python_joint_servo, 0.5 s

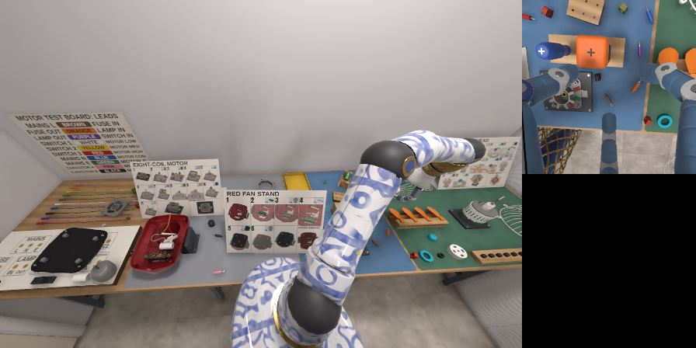R joints 46 45 -44 71 48 76 39, 322 -521 1071, 30 1 -95, -63 -75 -21, 69, tips 0 -43 146, 37 21 146, -37 21 147. Torso joints 585. Base. Head -15 45. Camera 19 129 1612, 68 -18 -71, -26 -97 0
arm.servo_j([0.804, 0.789, -0.763, 1.241, 0.846, 1.326, 0.673])
arm.gripper.move(0.069)
arm.move_thumb(0.000, -0.043, 0.146)
arm.move_index(0.037, 0.021, 0.146)
arm.move_middle(-0.037, 0.021, 0.147)
torso.move(0.585)
base.move(0.000, 0.000, 0.000)
head.move(-0.263, 0.787)

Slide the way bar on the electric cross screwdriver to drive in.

arm.servo_j([0.774, 0.797, -0.874, 1.321, 1.006, 1.327, 1.399])
arm.move_thumb(0.000, -0.042, 0.146)
arm.move_index(0.037, 0.022, 0.147)
head.move(-0.260, 0.786)
